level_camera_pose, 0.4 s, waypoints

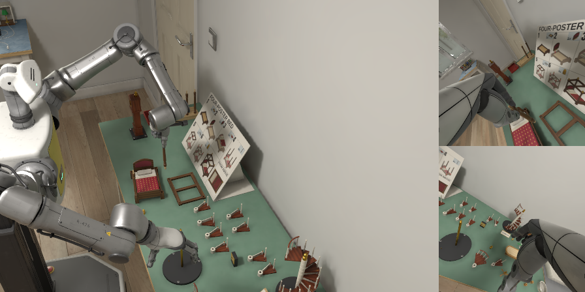R -111 1066 792, 0 100 0, 97 0 25, 104, tips 9 -10 133, 25 112 135, 7 113 135, -11 113 131. L -194 1126 1392, 0 100 1, 27 1 -96, 1, tips 17 -39 135, 17 -64 135, 7 -47 77, -11 -44 69. Base. Camera 1376, 2 63 77, 100 -3 0
R472766448500600500597500525104t500500500i500500500m500500500r500500500 L452782598500600501527501404001t500500500i500500500m500500500r500500500 B500500500

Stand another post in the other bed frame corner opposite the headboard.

L450795583501600500519500402000t499498499i500501499m500500501
